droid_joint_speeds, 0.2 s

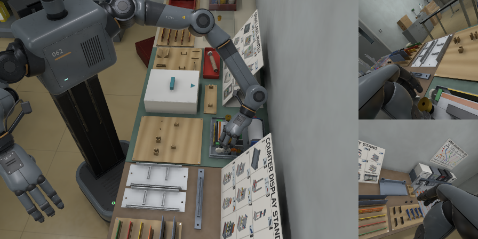R joints 34 71 0 122 69 -98 39, 537 -317 478, 0 0 -100, 100 0 0, 96, tips 17 -13 122, 29 106 123, 6 107 125, -18 107 121. L joints 57 64 -101 55 -11 61 58, 560 323 85, 2 -16 -99, -12 98 -16, 38, tips 17 -18 124, 26 -73 124, 6 -73 124, -13 -40 66. Torso joints 735. Base. Camera 1017 -273 1125, -50 39 -77, 65 76 -5

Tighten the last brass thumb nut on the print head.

[-0.01, 0.00, 0.02, 0.02, 0.01, -0.01, 0.01, 0.00, 0.000, 0.000, 0.000, 0.000, 0.000, 0.000, 0.000, 0.000, 0.000, 0.000, 0.000, 0.000, 0.05, -0.13, 0.01, -0.06, 0.00, -0.04, 0.06, 0.73, 0.000, 0.000, 0.000, 0.000, 0.000, 0.000, 0.000, 0.000, 0.000, 0.000, 0.000, 0.000, 0.000, 0.000, 0.000, 0.00]
